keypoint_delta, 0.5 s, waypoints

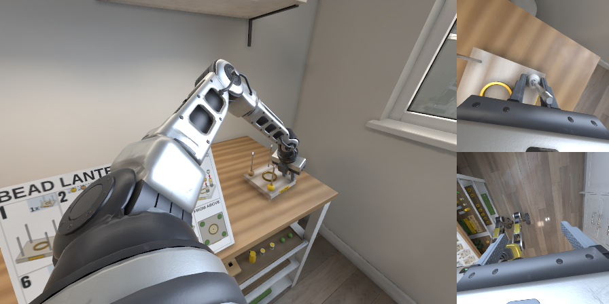R 399 20 -276, 0 100 0, 47 0 -88, 110. L 249 420 542, 29 91 29, 70 0 -71, 27. Base. Head 62 30. Camera 466, 0 50 87, 100 0 0

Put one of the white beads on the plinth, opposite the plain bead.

R500500500 L500500500507500491490500508 B500500500 E499500
